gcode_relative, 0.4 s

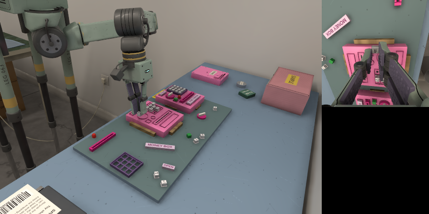R 650 -7 85, 16 -1 -99, -98 6 -17, 11. Base. Camera 1010 -476 451, -45 73 -52, 83 55 6

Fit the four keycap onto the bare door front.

G91 G1 X0.7 Y52.0 Z-0.2 A-0.5 B-3.8 C-40.9 S7.5
